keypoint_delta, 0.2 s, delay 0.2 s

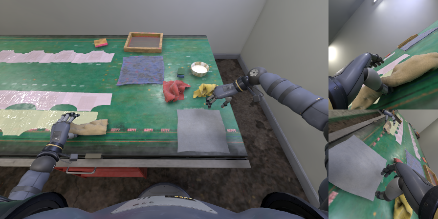R 274 567 422, -3 100 0, -100 -3 4, 54, tips 15 12 124, 24 81 126, 6 81 125, -10 40 66, -22 39 59. L -442 601 327, 1 70 71, 0 71 -70, 82, tips 15 3 124, 21 -94 125, 4 -94 126, -13 -94 122, -28 -95 107. Base. Head 0 55. Camera 1500, 0 82 57, 100 0 0

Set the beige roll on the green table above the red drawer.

R500500500504500500495499500t500500500i500500500m500501500r500500499l500499500 L499498502499505494499495505t500507499i500500500m501500501r500500500l500501500 B500500500
